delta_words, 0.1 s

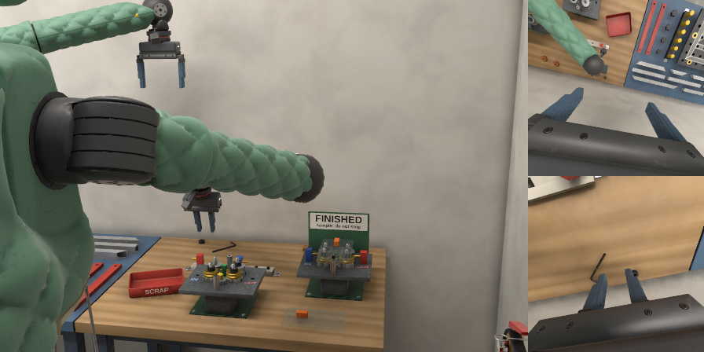R -201 636 1782, 5 97 25, -98 0 20, 33. L -304 178 1759, 0 100 0, -98 0 19, 110. Base. Camera 718, -1 26 97, 100 3 0

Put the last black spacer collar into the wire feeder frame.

R left 16 down 18 away 44 tipaway 1 L away 1 B500500500
